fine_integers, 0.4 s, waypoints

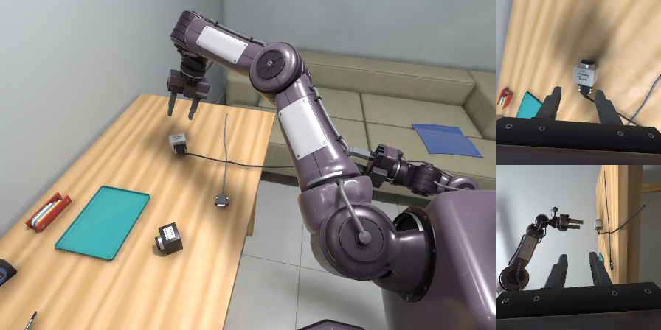R 438 183 125, 18 98 4, 0 4 -100, 34. L 497 667 141, -18 31 -93, 43 -83 -36, 52. Camera -156 339 616, 71 12 -70, 20 -98 4
43831,18304,12473,-15249,1387,-1392,3357,49684,66660,14084,-27063,-6656,1511,5181

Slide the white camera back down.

done
